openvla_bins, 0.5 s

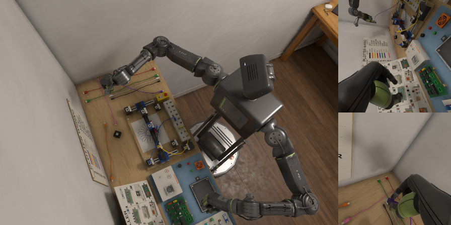R -343 -122 1319, -11 48 87, -84 -51 17, 0, tips 16 36 124, 16 57 126, 7 45 63, -10 43 56, -22 42 51. L 170 446 1096, -54 67 51, 64 72 -28, 12, tips 15 -28 125, 15 -66 126, 7 -43 74, -10 -40 66, -21 -39 60. Base. Camera 1424, 3 -38 -92

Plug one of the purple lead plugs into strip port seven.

168 82 54 192 110 36 0 128 128 128 128 128 128 128 128 128 128 128 128 128 128 128 128 128 128 128 128 128 31 128 128 128 128 128 128 128 128 128 128 128 128 128 128 128 128 128 128
